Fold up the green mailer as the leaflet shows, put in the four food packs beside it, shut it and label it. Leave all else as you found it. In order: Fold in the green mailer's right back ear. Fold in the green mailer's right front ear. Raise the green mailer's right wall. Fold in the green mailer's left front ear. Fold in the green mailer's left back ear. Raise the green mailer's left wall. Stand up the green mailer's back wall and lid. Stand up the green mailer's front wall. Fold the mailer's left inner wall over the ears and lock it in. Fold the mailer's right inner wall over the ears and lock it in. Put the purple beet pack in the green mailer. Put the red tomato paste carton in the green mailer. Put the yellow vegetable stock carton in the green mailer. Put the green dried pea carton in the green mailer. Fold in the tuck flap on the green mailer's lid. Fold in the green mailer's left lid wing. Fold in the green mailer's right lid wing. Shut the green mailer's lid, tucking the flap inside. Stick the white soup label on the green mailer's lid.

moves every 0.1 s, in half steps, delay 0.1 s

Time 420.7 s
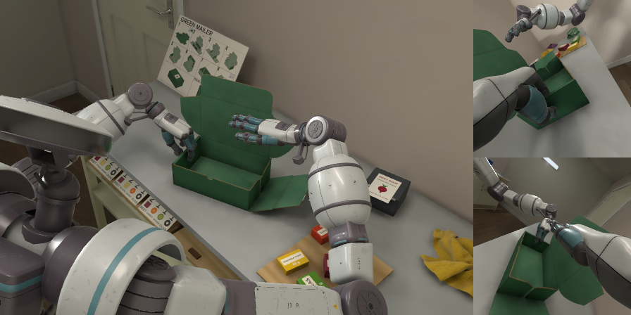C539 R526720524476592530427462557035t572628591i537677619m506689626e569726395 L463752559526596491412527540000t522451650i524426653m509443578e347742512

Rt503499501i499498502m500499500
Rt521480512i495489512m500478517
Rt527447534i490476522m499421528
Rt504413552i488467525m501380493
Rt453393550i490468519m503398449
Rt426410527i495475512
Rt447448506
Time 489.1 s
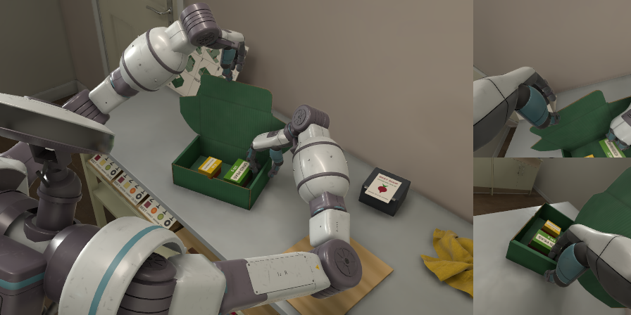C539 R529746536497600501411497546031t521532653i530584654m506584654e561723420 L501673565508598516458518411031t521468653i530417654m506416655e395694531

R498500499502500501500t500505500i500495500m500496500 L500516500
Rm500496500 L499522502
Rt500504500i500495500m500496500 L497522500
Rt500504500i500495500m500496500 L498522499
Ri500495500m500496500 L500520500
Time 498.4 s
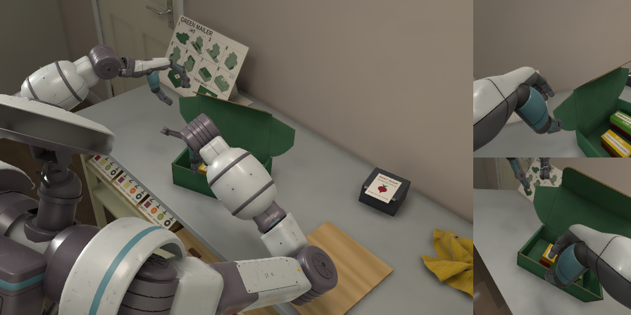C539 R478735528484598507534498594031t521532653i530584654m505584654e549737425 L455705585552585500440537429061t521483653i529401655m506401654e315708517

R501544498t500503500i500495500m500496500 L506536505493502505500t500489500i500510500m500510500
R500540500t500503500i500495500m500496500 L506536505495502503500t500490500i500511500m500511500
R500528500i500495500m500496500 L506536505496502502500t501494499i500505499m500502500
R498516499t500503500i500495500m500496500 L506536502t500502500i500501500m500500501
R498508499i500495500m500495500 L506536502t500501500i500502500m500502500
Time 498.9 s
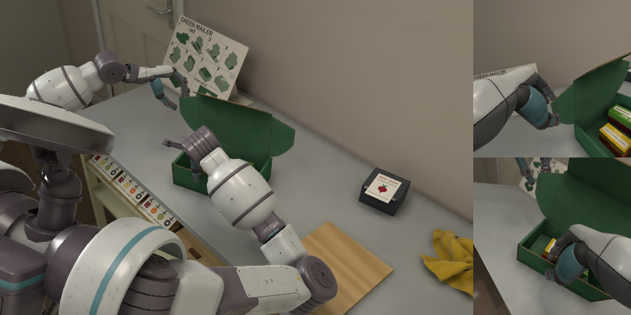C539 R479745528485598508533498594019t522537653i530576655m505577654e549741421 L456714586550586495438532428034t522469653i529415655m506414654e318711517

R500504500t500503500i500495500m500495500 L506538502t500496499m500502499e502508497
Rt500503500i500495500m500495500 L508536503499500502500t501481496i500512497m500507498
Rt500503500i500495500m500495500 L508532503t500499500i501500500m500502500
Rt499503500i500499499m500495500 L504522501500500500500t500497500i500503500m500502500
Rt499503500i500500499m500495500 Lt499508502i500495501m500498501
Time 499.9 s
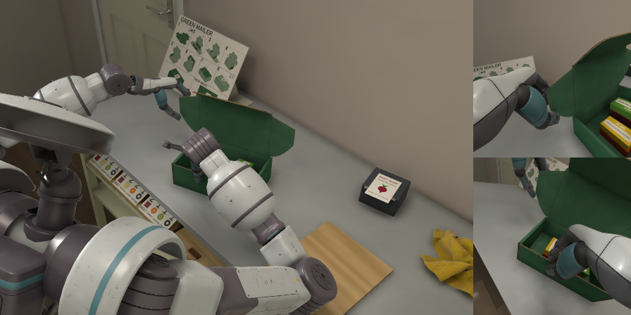C539 R479746528485598508533498594002t521546654i530570654m506568655e549742420 L458724586550586494438531428031t521467653i530417654m506416654e319714516

Rt501510497i500493498m500495498
Rt503522491i499485494m501491496
Rt504533484i499478490m501487493
Ri499480491
Rt504531485
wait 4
R503498500
hold
hold
R503508500 L501510496
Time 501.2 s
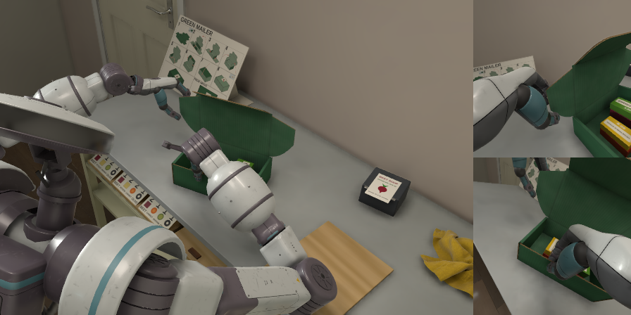C539 R479746528485598508533497595000t521551652i527568653m506566654e549742420 L458724586550586494438531428031t521467653i530417654m506416654e319714516

R501520498 L499522489
R501528498 L492526478506504499500
R503538500 L485522470513510500500
R502542501 L480518464516518502500
R502546501 L482516458519524505500
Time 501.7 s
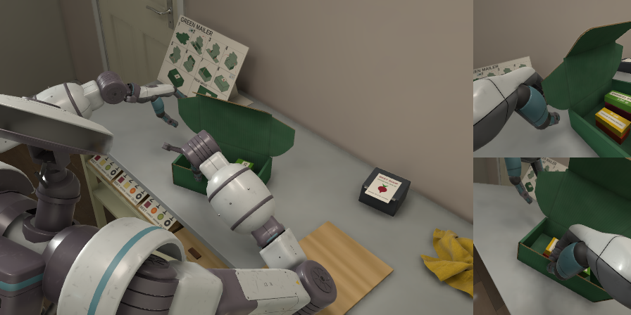C539 R479746528485598510533496594000t522551652i527568653m506566653e549743419 L456728580550587497434536434031t521467653i530415654m506416654e315716513

R502548501 L492516458524534509500i500502500
L504516463526544513500
L516512474522548517500
L525510482518548519500i501503500
L534510483512540517500i501503500e552492531
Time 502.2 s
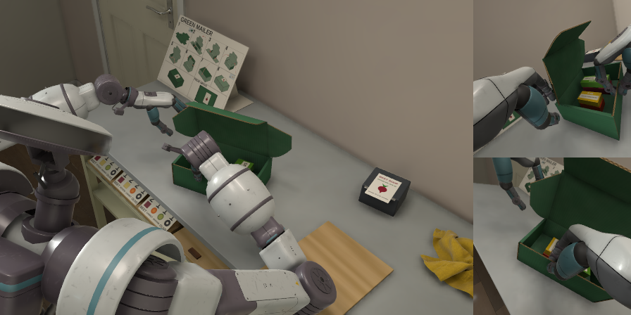C539 R479746528485598510533495594000t522551652i527568653m506566653e549743419 L455731570539592501413538470032t521468653i529415655m506416654e312714512

L539510480506528515500i501502500
L545508479504516511500
L544506484501504506500
L520508498498494503500i500499500
L482500519494482501500i500498500
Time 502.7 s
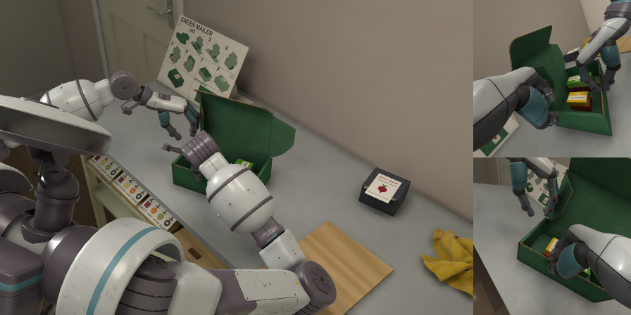C539 R479746528485598510533495594000t522551652i527568653m506566653e549743419 L463732564532595499406531486029t521468653i530418655m506418654e323714518

L452498531491474498500m500497500
L442498528490468497500
L444498496492466501500m500500501
L449500464491468505500m500501500e431468471
L458502456492474507500
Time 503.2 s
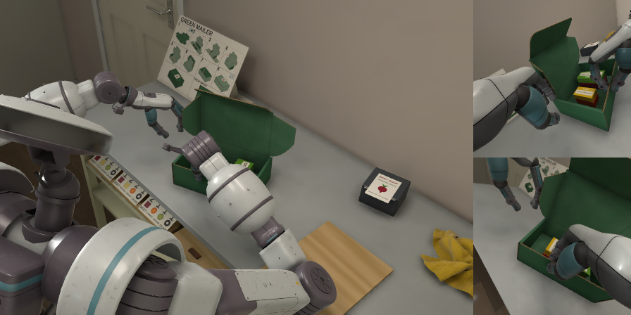C539 R479746528485598510533495594000t522551652i527568653m506566653e549743419 L450731566532595501413530460032t521468653i530416655m506415655e311711513

L468502467493480505500
L482504483495488503500
hold
L503504505
hold
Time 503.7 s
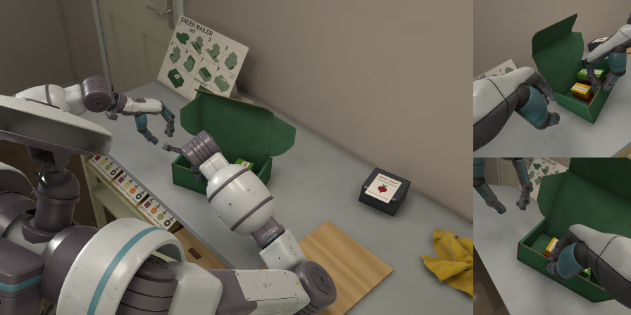C539 R479746528485598510533495594000t522551652i527568653m506566653e549743419 L444730559530595501419526448031t521468653i530416655m506416654e301707508

hold
hold
L502506507
L505508509
L505510509
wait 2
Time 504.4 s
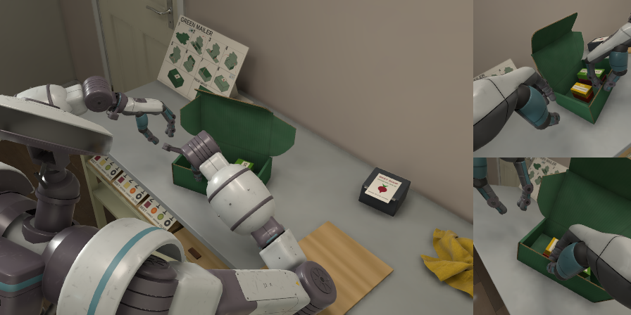C539 R479746528485598510533495594000t522551652i527568653m506566653e549743419 L444731559529596501419526448031t521468653i530416655m506416654e302707508

hold
R501532498t502519492i501488495m500493497e503504492 L510504487496492505500
R501518498497500500500t500503499i500498499m500499499e504500495 L516502467494484508500
R501508498500500500500t500499500i499500500m501500500e502500497 L521498455493482509500
R501496498m501500500e501498498 L521494451491480508500
R501474498500500500500t500500499i500501500m500501500e503488510 L523494449491480508500
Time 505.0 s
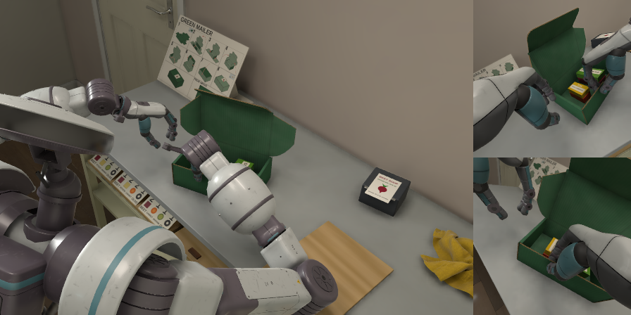C539 R479746528485598510533495594000t522549652i527569653m506567653e550742419 L447731553525597500423520440031t521468653i530416655m506416654e304708510

R504450498t500500499e508478516 L523496449494480508500
R520430491503498500500t500497500i500504500m499504500e519468508 L530498450494480508500
R542424480506494499500t500491501i501509500m500510500e535464482 L540498453494482508500
R576446463507490501500t499487502i502512501m500513501e556470432 L559500455494486508500
R603478451512486502500t500486501i502513501m500513501 L573504456495488506500
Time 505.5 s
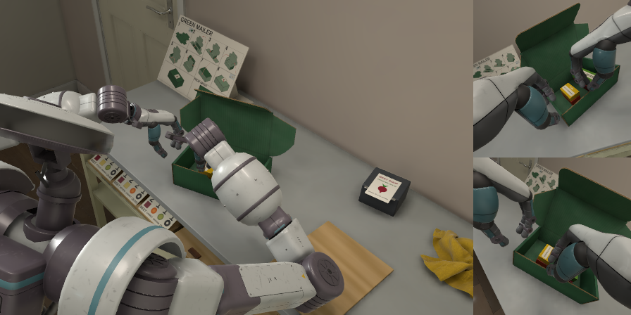C539 R483732526485598512531493595008t522545652i527574653m506572654e554736419 L454730540520598497435511425031t521468653i530416655m506416654e315711516

R615494443512484502500t500487501i501513501m500512501 L582506458496490505500
R615496443513484500500t500487500i501512500m500511500 L582506461498490503500e603518528
R610494445514484501500t500488500i501512500m500511500 L581506462498490503500e602512525
R611494448513484503500t500489500i501510500m500510500 L580506464496490502500
R616494451512484502500i500506500 L583506464495492503500
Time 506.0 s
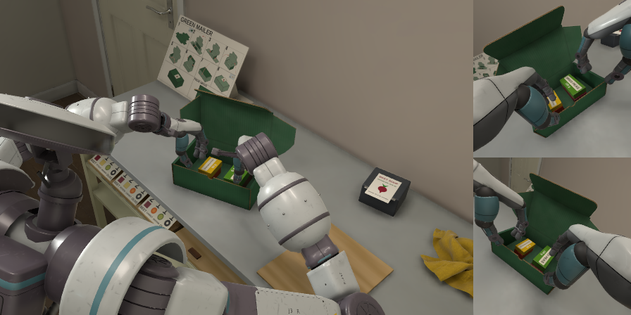C539 R512728513483596521517482597049t521524653i530595654m506592655e570729385 L475731530517598495443505418031t521468653i530416655m506416654e342717524

R618494461514484501500i500501500 L580508464498492503500
R618494490514486501500e516454416 L561520472499494502500
R616494521516486502500 L539532483499496502500
R606496554515490504500 L517526495
R594500575509496507500
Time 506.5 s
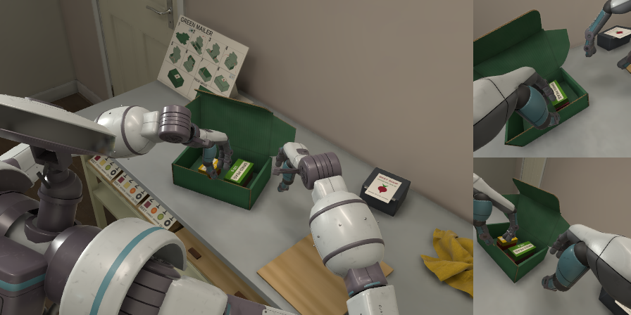C539 R543725508478593530503469595062t521517653i530599654m506599655e576718359 L493735522515599493448502415031t521468653i530416655m506416654e364721526

R570502595503504515500 L499502502
R549504603499512520500
R531506589498514519500
R520504565497512513500
R508502535499506507500
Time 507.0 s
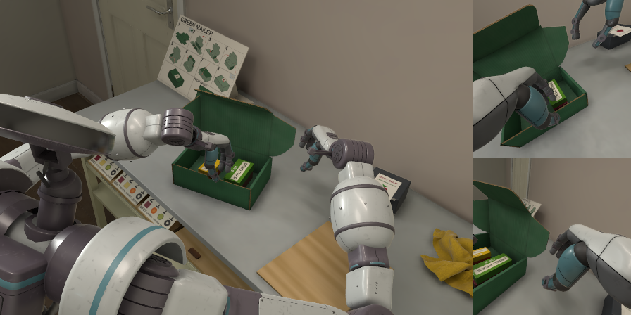C539 R561725531466587534511467594062t521517653i530599654m506599655e573725380 L494737522515599492448501414031t521468653i530416655m506416654e365722525

hold
hold
R498502499498502499500
hold
hold
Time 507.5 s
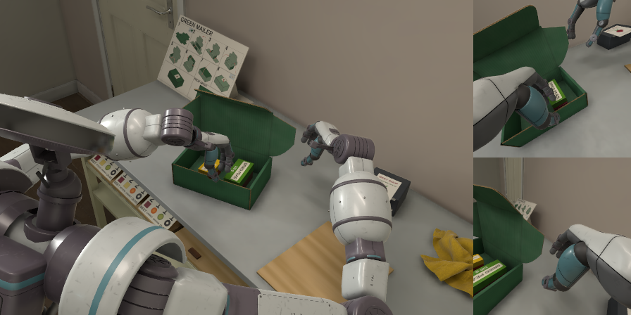C539 R562725535464586535515469594062t521517653i530599654m506599655e572726385 L494736522515599493448502415031t521468653i530416655m506416654e365722525

hold
R500500500
L500498497
L498496496
R500502500 L498496496
hold
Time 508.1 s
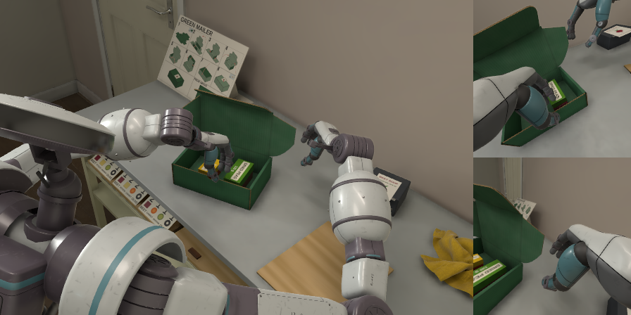C539 R562725536464587535515469594062t521517653i530599654m506599655e572726385 L493736521515599492448502415031t521468653i530416655m506416654e365722525

hold
R499500502 L500504500
R495502503 L500518500500498500500t500497500i500504500m500504500e496502499
R492502504 L502532501t500495500i500505500m500505500
R491502505 L502540501i500505500m500505500
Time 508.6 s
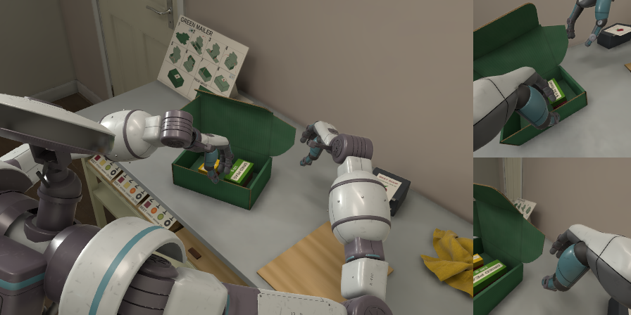C539 R561726536464587535515469594062t521517653i530599654m506599655e571726385 L493738521515599493449501414028t521466653i530418655m506418654e364722525

R491502505 L500540500t500496500i500505500m500505500
R489504504 L500528500t500496500i500505500m500505500
R489504504 L500516500t500496500i500505500m500505500
R488502506 Lt500496500i500505500m500505500
R489502507502498501500 L500504500t500496500i500505500m500505500
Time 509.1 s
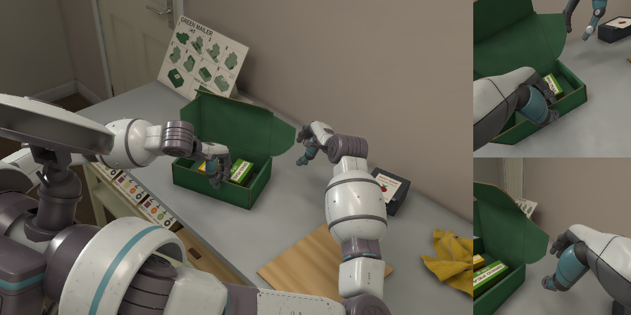C539 R558727537464587534515469594062t521517653i530599654m506599655e571727386 L493746521515599493449501414013t521460653i530426655m506426654e363726523

R491502505 Lt500496500i500505500m500505500
R491504505 Lt500496500i500505500m500505500
R488502506 Lt500496500i499500500m500505500
R489502504 L500500497t500496500m500504500
R493502502 Lt500496500m500500499
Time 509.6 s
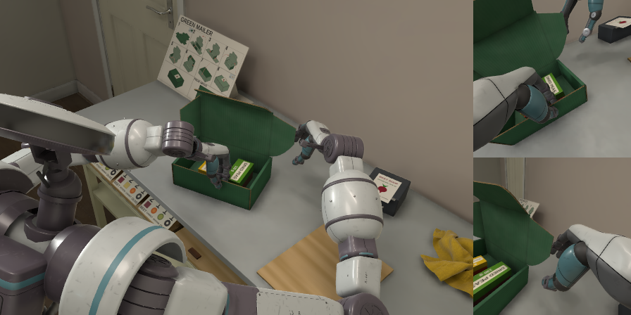C539 R555727539463586535514468594062t521517653i530599654m506599655e570728388 L493746521515599493449502414002t521454653i530430655m506433655e363726523

Lt500495500m500500499
Lt501489496i500510497m500506497
Lt503477490i500519492m501512495
Lt504468484i499525489m501515493
hold
R498500499e502494497 L500500497
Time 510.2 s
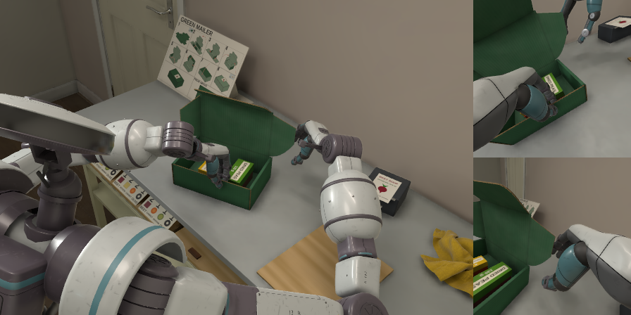C539 R555728539463586535514468594062t521517653i530599654m506599655e570728388 L493746521515599493449502414000t522450653i533432654m506434654e363726523

R490504500 L502508497t500467484i491521490m501511495
R481506498501500498500 L502518497t500466484
R475512490501498496500 L501528496
R476512478503494492500 L501538496t501466484i490519491
R477514464507488491500 L502544497
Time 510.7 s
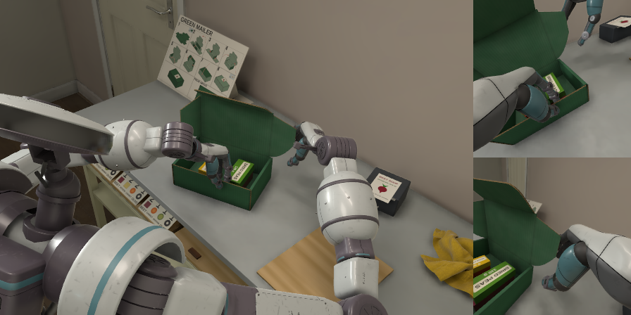C539 R551729538465587535513468594062t521517653i530599654m506599655e570728386 L493746522516599493450502414000t526452653i539434654m505437654e362727523

R478516454508482486500 L502548497
R477516464507472478500
R476514478506460474500
R477512494501454473500 L502548501498500503500
R478512503498452473500
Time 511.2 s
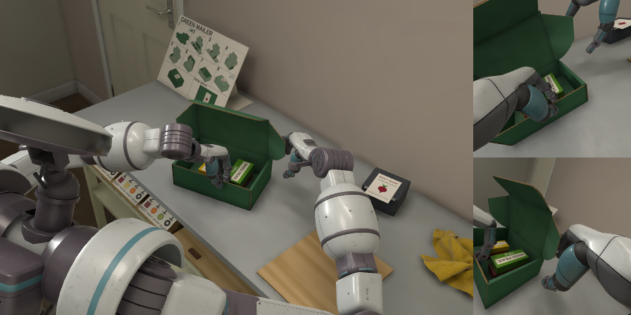C539 R545731527472589535488460591062t521517653i529600654m506599655e571728378 L493747521517598494449503414000t524450652i534433654m504436654e362728522

R478510508494450475500i501498501
R480512509489450476500
R479518507486450476500
R480526502485452478500i501500500
R486532502487462482500
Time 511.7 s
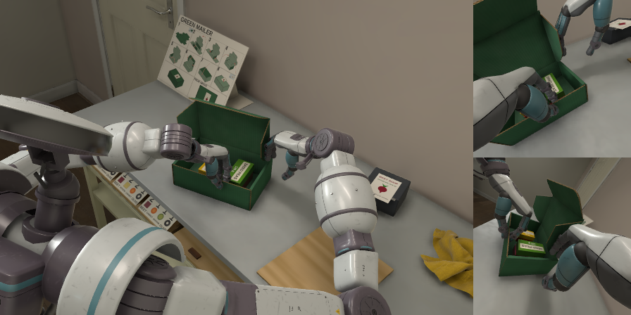C539 R539734526482596520441473576061t521517653i530597655m506599655e570725392 L493747521517598494449504414000t524450652i534433654m504436654e362728522

R489536504490474487500i500501500m500501500
R496538505493486492500
R502540507
R505540507i500501499e500504497
R505548507m500502501 Le495510496
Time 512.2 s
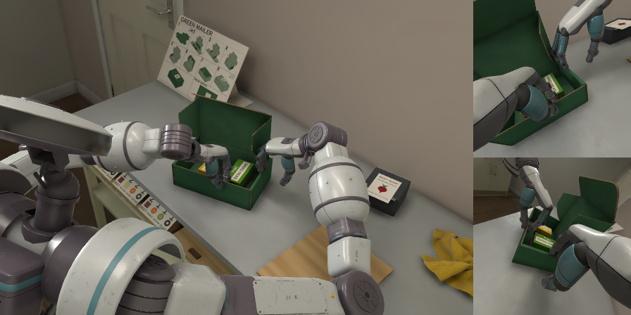C539 R536741525488599512424483563061t521517653i530599655m506598654e569725400 L493747521517598494449504414000t524450652i534433654m504436654e362728522

R505548507
hold
Ri499500500m500501504
Rm499501505
Ri499500501 L503546502t501475489i495518492m502509496
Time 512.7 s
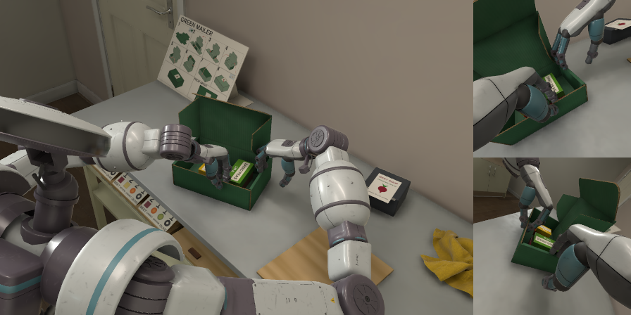C539 R536742525486598515424480562062t521517653i530599654m506600651e569726398 L493747521517598494449504414000t524450652i534433654m504436654e362727523

Rm499501506 L503534502498500503500t500491497i498506498m501503499
R505544507 L502522501499500502500t500501500i501500500m499500500
L502512501i501500500m499500500
Rm499502505 L502502501500500500500t500501500i501500500m500499500
L503500502i500500499
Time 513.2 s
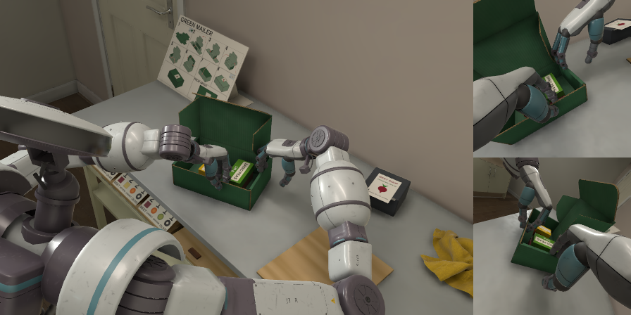C539 R536741526486598516424479562062t521517653i529600655m506599653e569726398 L493746520517598495449504414000t524452653i535431655m504434654e361727523

Ri501500499m499503505 L503496502t500502499i500498499m500498499
Rm498503505 L503480502t499507500i499494499m500492499
L501458506499502502500t498511501i497490500m501487500e506472512
L486438517500506500500t498513501i497488500m502486500e489458517
Rm498503505 L468430531503510500500t499512501i497489501m501488501e463454517
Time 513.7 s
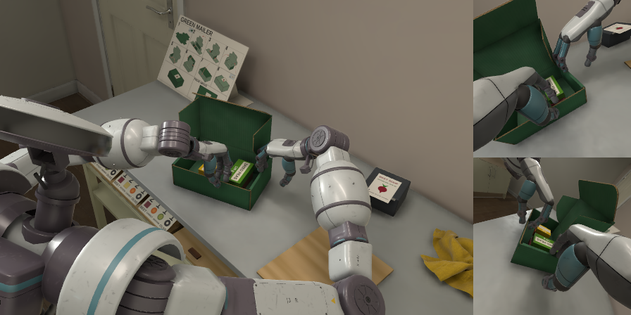C539 R536741525485598516424479561062t521517653i530599654m506599654e569726398 L493741520518598495448505414014t523459653i534424654m504425654e362725524

Rm498503505 L436456548506516499500t499512500i498490500m501490500e415464507
L412484563508522499500t499512500i498490500m500490500e374472491
L400502568510526497500t500512500i499490500m500490500e352476477
L398502570508526496500t500511500i499490500m500490500e353470467
Rm497504504 L400504568507526498500t500511500i500490500m500490500e358466461
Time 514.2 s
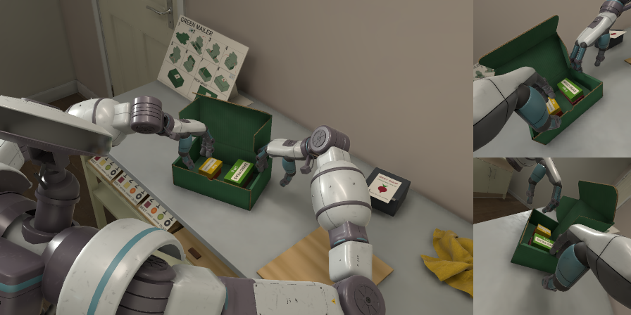C539 R536741525485598516424478561062t521517653i530599654m506599655e569726397 L474729531518598499435512425051t521478653i530406655m505407654e338715523

L401504569510526497500t500511500i500489500m500489500e365460454
Rm497505504 L403504571510526497500t500511500i500489500m500489500
L405502575507526498500t500508500m500492500
L422498588505526497500t500504500i500496500
Rm498505503 L449490605502526497500
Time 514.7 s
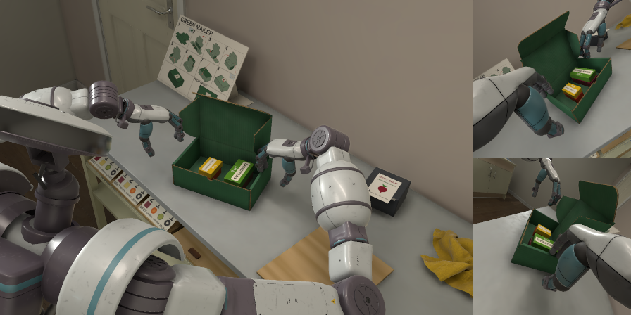C539 R536741525485598516424478561062t521517653i530599654m506599655e569726397 L446728547520598504419519445084t521494653i530390655m505390654e304705511

L486486617498524499500
L520484619496520499500
Rm498505504 L562484598493512499500e588508553
Rm498505504 L593486576493504499500
L609486559494498501500
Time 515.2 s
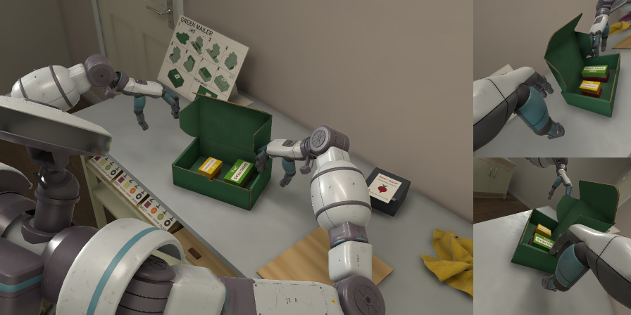C539 R536741525485598516424479561062t521517653i530599654m506599654e569726397 L444723574524597498410521461087t521496653i530389655m505389654e311703516

L609490546494494501500
L591492537496494499500
Rm498505504 L566498527
L538502517500498500500
hold
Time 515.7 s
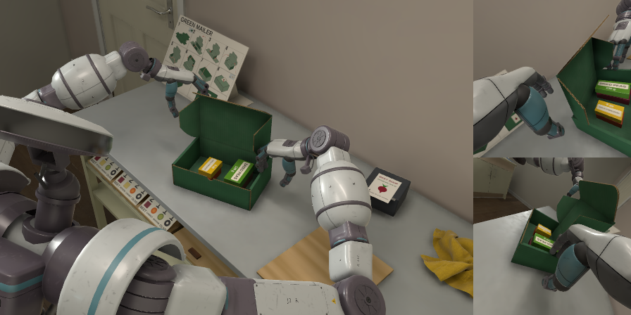C539 R536741525485598516424479561062t521517653i530599654m506600654e569726397 L467718585525597493411520458087t521496653i530389655m505389654e336704527

hold
Rm498505505
hold
hold
L504510508
L506512512
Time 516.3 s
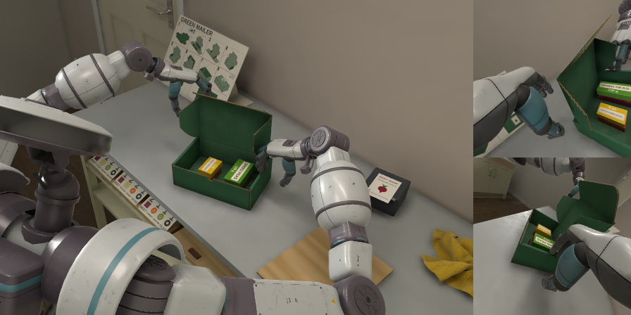C539 R536741525485598516424479561062t521517653i530599654m506599654e569726397 L468718585525597494412520458087t521496653i530389655m505389654e338704527

L507514513
Rm497506504 L507512511
hold
hold
L507504482505500497500
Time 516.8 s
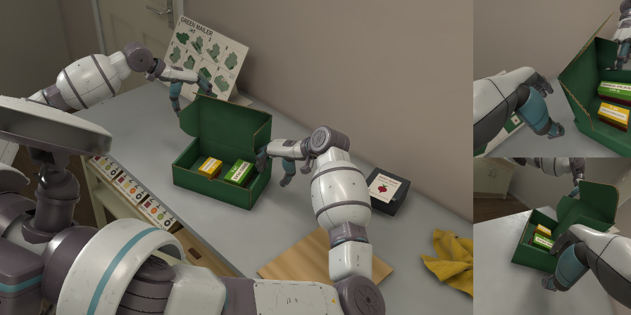C539 R536741525485598516424479561062t521517653i530599654m506599654e569726397 L469719586525597494412520458087t521496653i530389655m505389654e338705527

L509500456513500493500e460502489
L511498442519500492500
Rm498506505 L515494440520500491500
R502546507496504489500 L525494443519500489500
R500548503504504485500 L530496450519500489500
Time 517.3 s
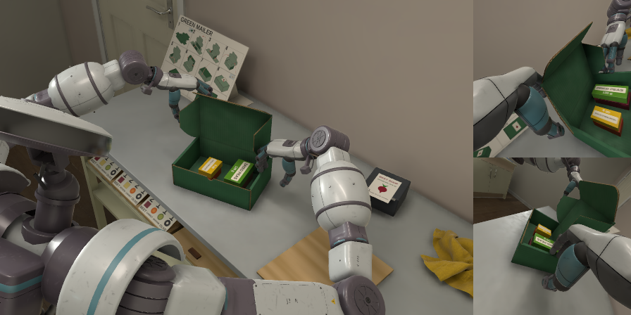C539 R536741525485598516424479561062t521517653i530599654m506599654e569726397 L471717574530595507413531461087t521496653i530388655m505389654e330706524

R500548500512504482500 L527498450526500487500
R501548498519502479500m498507504 L517502450530500485500
R501546498523502477500m498507504 L503510451531502484500t501499500
R501544498523504477500 L494520457530502485500
R500542500522504479500i500498501 L487530462527500488500
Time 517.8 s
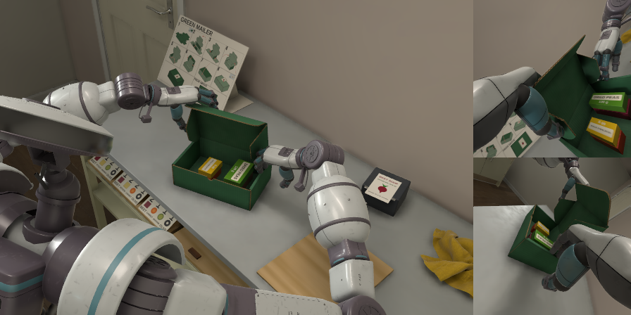C539 R536743524496592538422473557064t521517653i530601654m505601656e570730385 L475715561541586530418550470088t520497653i529388655m505389654e324713519

R500538500518502481500i500496501m500502501 L487530464524500489500
R500534503507502485500m501500499 L493522479t502498500
R502532504497502490500i502493501m501499498 L499512494504502498500
R504532508i503492501m501500499 Li502501500
Ri503491502m501499499
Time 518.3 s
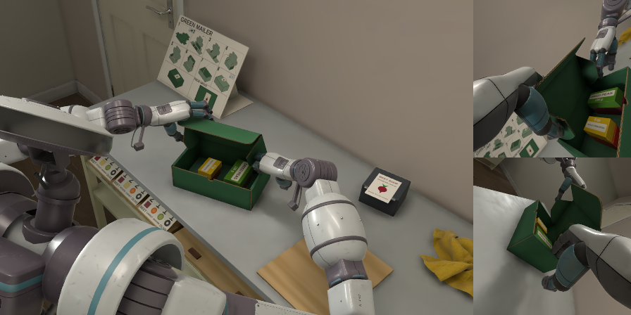C539 R536744524505584555420470553066t521517653i527604654m504603657e569732376 L473719554548576543423560480087t521496653i529388655m505389654e317722512

Rm501499498
Ri504490501m501499498
R507538508494498501500
R512546507502490514500i504489500m501501499
R517554508508484525500i504489500 L501512496504500501500
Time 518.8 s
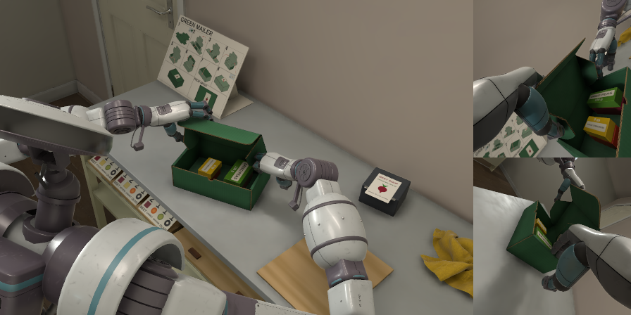C539 R536743524502583555420468551064t521517653i528602655m506600655e569733376 L473719554548576543423560480087t522496653i530389655m505389654e317722512

R518556509509484527500i504488500m500500499 L495522483510498497500
R513554510507486523500i504485500 L488532473512500497500e476524473
R507552511505488519500i504482500 L482538468513506503500e467508477
R505546509501492511500i503480500m499500501 L482540471511514512500i500500501e465480490
Ri503477500 L483542476507520521500i500501500e467446507
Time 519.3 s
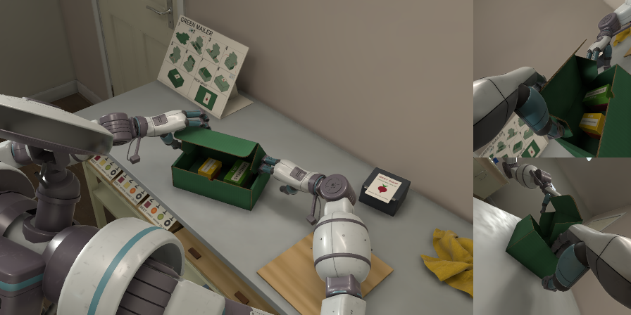C539 R537748525471571564427440534067t521517653i530608655m506600654e560746377 L470723548549572549423562486087t522496653i530388654m505389654e312725507

R501536506i502475499 L484534485500522526500
Ri502473499m500499500 L489526491492518527500
Ri501471498 L495518496491512521500t500499500
Ri501469498 L499510502493506512500t499500500i501504500
Ri501467497 L500506503496502505500t499501500i501505500
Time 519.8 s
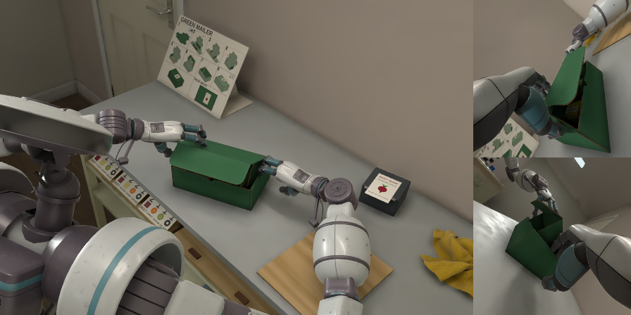C539 R538748526467569564429437532067t521517653i531609655m505599655e559748378 L466731542542581542412547499087t522495653i530386654m505389654e308711511

Ri501466496
Ri500465496 Li501506501
Ri500464495 L503498510497498500500t500497500i500504501m500503500
Ri500464495 L500480526490494500500t500493500m500506500
Ri501463494 L497456539483488499500t500490500i500501500m500509500
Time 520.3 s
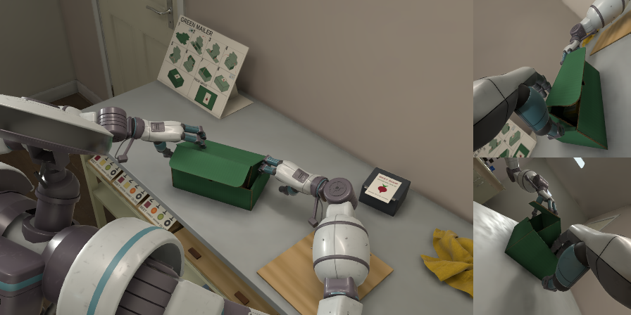C539 R537748526467569564429437532065t521517653i530606655m506599655e559748378 L466731542541582540411545498087t522495653i530387654m505389654e308710512

Ri501462494 L496430543477482500500t500489500m500510500
Ri501462494 L496412537474476500500t500499500i500502500m501500500
Ri501462493 L496396530475470503500t500491500i500511501m500502500e529458528
Ri501462493 L502390520475466506500t500502500i500501500m500500501e541454535
L517392511475462506500t500499500i500501500m500505500e565456544
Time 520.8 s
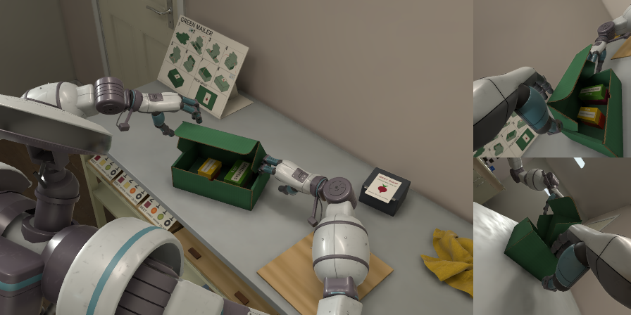C539 R537747526467569564429437532064t521517653i530603654m506599655e559748378 L463711551535589529414543472069t522484653i530392655m506398654e312702517

Ri500462493 L541412500478460505500t500498500i500502499m500505500e591464550
L579452481485462503500i500508500e623482552
L607486468492464504500i500510500e651492549
L621506461493464505500t500490499i500506500m500504499e667496541
L622508459496464505500t500502500i500501500m500501500e673490530
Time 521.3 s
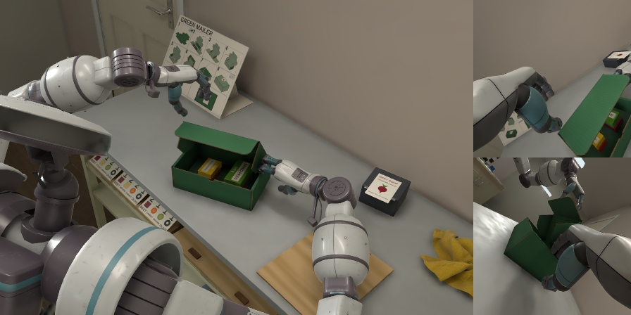C539 R537747526467569564429437532063t521517653i529602654m506599655e559748378 L475692547525594523429533438058t522481653i530400655m506404654e338694529

L621510458496466505500t500502500i500502500m500499500e673488518
L612510462496468505500e663486504
L592508471498474503500e628486497
L566510481499482502500e587490493
Ri502463493 L533508493
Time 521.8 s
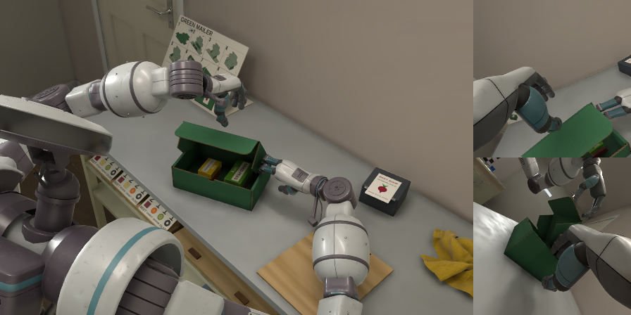C539 R537747526467569564429437532063t521517653i529602654m506599655e559748378 L503692537515596523450528418056t522480653i530404655m506404654e380691534

L513506503
hold
Ri500463492
hold
hold
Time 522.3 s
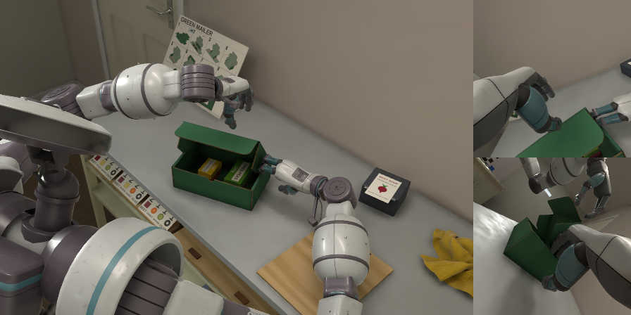C539 R537747526467569564429437532063t521517653i530602654m506599655e559748378 L507693535514596524453528416056t522480653i530404655m506404654e385690533

L508504503
L508504503499500502500
L508504503
hold
hold
R504536501494506475500 L502518494
